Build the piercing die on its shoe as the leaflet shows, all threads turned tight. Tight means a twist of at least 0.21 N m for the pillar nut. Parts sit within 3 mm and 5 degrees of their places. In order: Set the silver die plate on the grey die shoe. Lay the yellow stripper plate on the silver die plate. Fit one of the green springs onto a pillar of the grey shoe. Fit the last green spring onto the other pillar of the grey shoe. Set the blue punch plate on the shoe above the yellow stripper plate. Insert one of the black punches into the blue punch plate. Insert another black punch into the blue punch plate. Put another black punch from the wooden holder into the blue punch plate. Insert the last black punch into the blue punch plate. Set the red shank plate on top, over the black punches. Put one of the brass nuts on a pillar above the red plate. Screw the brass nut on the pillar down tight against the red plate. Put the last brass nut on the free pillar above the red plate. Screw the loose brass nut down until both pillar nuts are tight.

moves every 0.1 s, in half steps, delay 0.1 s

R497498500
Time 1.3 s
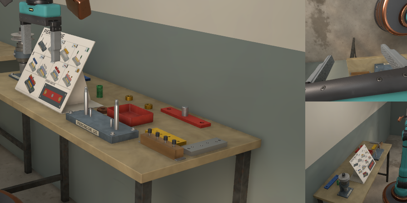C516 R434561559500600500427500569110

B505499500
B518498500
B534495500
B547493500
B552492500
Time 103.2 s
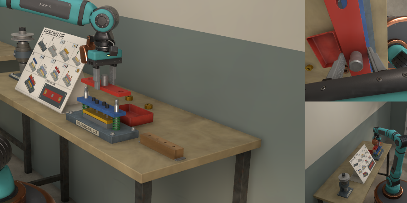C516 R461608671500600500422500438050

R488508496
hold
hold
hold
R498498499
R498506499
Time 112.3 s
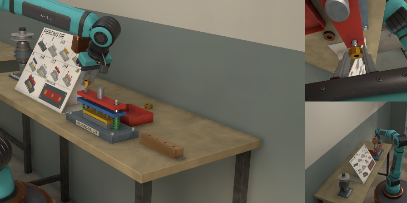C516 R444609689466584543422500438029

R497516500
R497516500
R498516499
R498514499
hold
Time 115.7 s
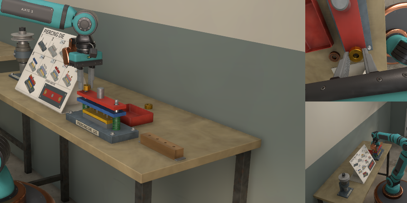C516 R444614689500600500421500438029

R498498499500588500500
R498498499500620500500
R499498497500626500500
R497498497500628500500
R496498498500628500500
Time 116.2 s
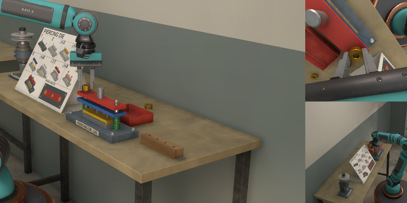C516 R444614690500600500400500494029

R498498498500628500500
R497498497500628500500
R496498498500628500500
R496498498500628500500
R496498499500628500500
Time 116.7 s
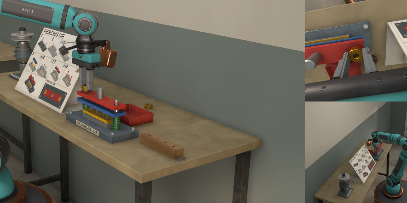C516 R444614689500600500440500580029

R496498498500628500500
R494498498500628500500
R494498500500628500500
R494498501500628500500
R496498499500628500500
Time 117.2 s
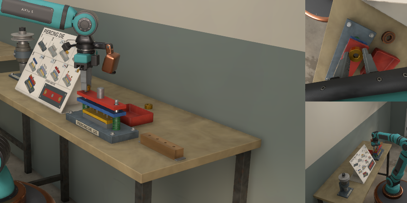C516 R444614689500600500533500594029

R496498500500628500500
R496498501500628500500
R496498502500628500500
R495498502500630500500
R496498501500630500500
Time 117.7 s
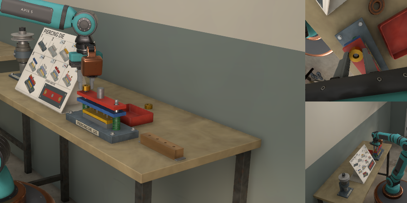C516 R444615689501600500597499525029

R496498502502628500500
R496498503502628502500
R498498501501628502500
R498498501500628500500
R499498501501620499500
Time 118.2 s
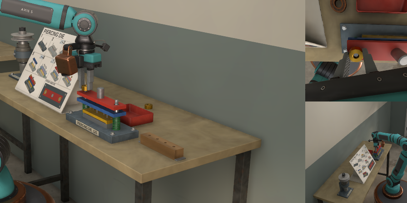C516 R444615689500600499574500433029

R499498502503584500500
R499498502502542501500
hold
hold
hold
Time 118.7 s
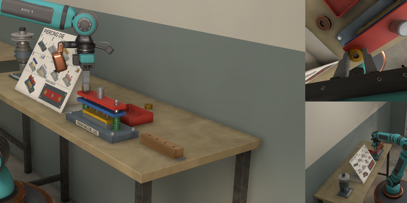C516 R444615689500600499526500403029

R500498500500454500510
R500498500502406501500
R500498500502370501500
R498498499502364501500
R497498500500364500500
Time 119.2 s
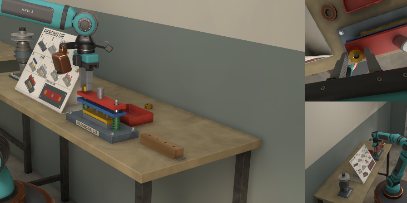C516 R444615689499600500564500423039

R497498500500364500500
R497498499499364498500
R500498498501364498500
R498498498502364498500
R498498498500364500500
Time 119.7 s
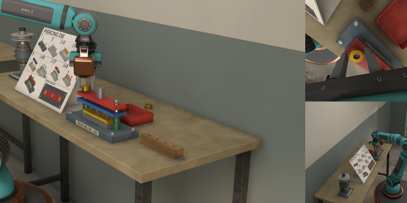C516 R444615689500600500599500517039

R498498499500364500500
R498498499500364500500
R499500499500364500500
R499500498500364500500
R499498498502364499500
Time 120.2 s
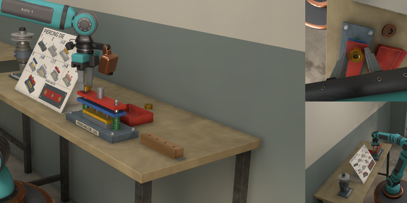C516 R444615689500600500535500594039

R498498498502364500500
R498498498502364500500
R498498499500362500500
R500498500500364500500
R498498499500364500500
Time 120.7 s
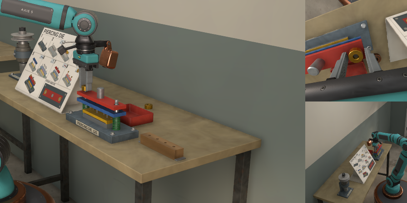C516 R444615689500600500436500577039

R499498498500364500500
R499498498500364500500
R500498498502364500500
R498498498502364500500
R498498500500364500500
